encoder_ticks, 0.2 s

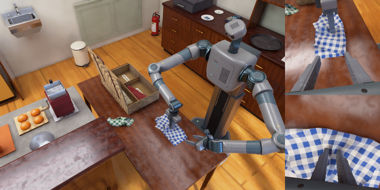R joints 75 19 -100 101 73 -79 85, 536 -26 14, 0 0 -100, 0 100 0, 20. L joints 71 59 -91 103 -59 48 -68, 551 188 114, -2 -74 -67, -100 3 0, 61. Torso joints 786. Base. Camera 1289 669 1403, -39 -58 -71, -82 57 -1
2906,2267,910,3198,2878,1154,3013,20,2855,2719,1016,3224,1380,2593,1270,61,786,0,0,2048

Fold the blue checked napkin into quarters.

2905,2267,909,3197,2878,1154,3013,28,2856,2719,1016,3224,1380,2593,1270,61,786,0,0,2048
